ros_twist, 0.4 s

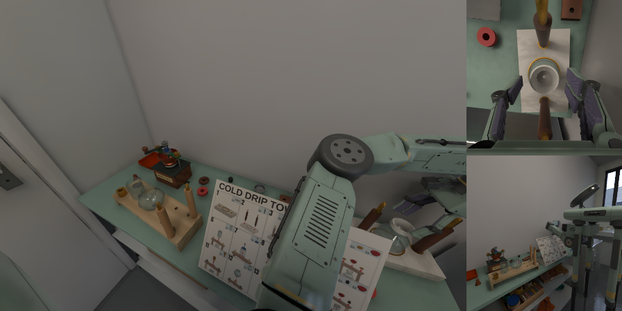R 697 -308 933, -3 26 -97, 99 12 0, 68. Base. Camera 235 39 1347, 73 36 -57, 44 -90 0

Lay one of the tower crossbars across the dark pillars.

twist: {linear: {x: 0.021, y: 0.096, z: 0.146}, angular: {x: -0.07, y: -0.01, z: -0.02}}
gripper: {position: 0.063}
cmd_vel: {linear: {x: 0.000, y: 0.000}, angular: {z: 0.000}}
